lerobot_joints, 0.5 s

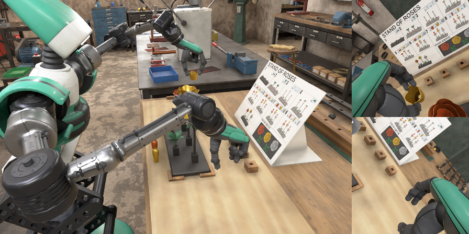R joints 95 75 -73 105 89 -63 4, 550 -302 165, 1 0 -100, 90 44 1, 43, tips 15 18 125, 24 76 126, 6 76 125, -10 41 66, -21 39 60. L joints 125 48 -89 108 76 -88 66, 544 151 277, 1 0 -100, -99 -12 -1, 31, tips 15 -23 124, 24 -69 125, 6 -69 125, -10 -41 60, -22 -41 54. Torso joints 189. Base. Camera 360 -895 598, 9 89 -44, 99 -12 -4
{"right_j1.pos": 94.7, "right_j2.pos": 75.5, "right_j3.pos": -73.1, "right_j4.pos": 105.5, "right_j5.pos": 88.6, "right_j6.pos": -63.4, "right_j7.pos": 4.4, "right_grip.pos": 45, "right_thumb_x.pos": 15.4, "right_thumb_y.pos": 17.5, "right_thumb_z.pos": 124.7, "right_index_x.pos": 23.7, "right_index_y.pos": 76.0, "right_index_z.pos": 125.9, "right_middle_x.pos": 6.0, "right_middle_y.pos": 75.6, "right_middle_z.pos": 125.4, "right_ring_x.pos": -10.2, "right_ring_y.pos": 40.6, "right_ring_z.pos": 65.9, "right_little_x.pos": -21.2, "right_little_y.pos": 39.2, "right_little_z.pos": 59.6, "left_j1.pos": 125.1, "left_j2.pos": 48.5, "left_j3.pos": -89.1, "left_j4.pos": 108.1, "left_j5.pos": 76.4, "left_j6.pos": -87.7, "left_j7.pos": 65.8, "left_grip.pos": 32, "left_thumb_x.pos": 14.6, "left_thumb_y.pos": -23.1, "left_thumb_z.pos": 124.1, "left_index_x.pos": 23.6, "left_index_y.pos": -68.5, "left_index_z.pos": 125.3, "left_middle_x.pos": 6.2, "left_middle_y.pos": -69.3, "left_middle_z.pos": 124.7, "left_ring_x.pos": -9.8, "left_ring_y.pos": -41.0, "left_ring_z.pos": 59.8, "left_little_x.pos": -21.7, "left_little_y.pos": -40.5, "left_little_z.pos": 54.1, "t1.pos": 188.7, "forward.pos": 0.0, "left.pos": 0.0, "turn_left.pos": 0.0}

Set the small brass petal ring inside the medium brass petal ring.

{"right_j1.pos": 94.6, "right_j2.pos": 75.5, "right_j3.pos": -73.2, "right_j4.pos": 105.5, "right_j5.pos": 88.5, "right_j6.pos": -63.2, "right_j7.pos": 4.4, "right_grip.pos": 45, "right_thumb_x.pos": 15.3, "right_thumb_y.pos": 17.4, "right_thumb_z.pos": 124.7, "right_index_x.pos": 23.7, "right_index_y.pos": 75.2, "right_index_z.pos": 125.9, "right_middle_x.pos": 6.0, "right_middle_y.pos": 75.7, "right_middle_z.pos": 125.4, "right_ring_x.pos": -10.3, "right_ring_y.pos": 40.7, "right_ring_z.pos": 65.6, "right_little_x.pos": -20.8, "right_little_y.pos": 39.3, "right_little_z.pos": 59.7, "left_j1.pos": 128.5, "left_j2.pos": 34.0, "left_j3.pos": -86.0, "left_j4.pos": 104.4, "left_j5.pos": 80.4, "left_j6.pos": -94.1, "left_j7.pos": 74.8, "left_grip.pos": 17, "left_thumb_x.pos": 15.8, "left_thumb_y.pos": -28.6, "left_thumb_z.pos": 123.3, "left_index_x.pos": 23.1, "left_index_y.pos": -65.4, "left_index_z.pos": 124.9, "left_middle_x.pos": 6.2, "left_middle_y.pos": -68.0, "left_middle_z.pos": 124.4, "left_ring_x.pos": -9.9, "left_ring_y.pos": -41.1, "left_ring_z.pos": 59.7, "left_little_x.pos": -20.8, "left_little_y.pos": -40.2, "left_little_z.pos": 54.3, "t1.pos": 189.4, "forward.pos": -0.1, "left.pos": 0.0, "turn_left.pos": 0.0}
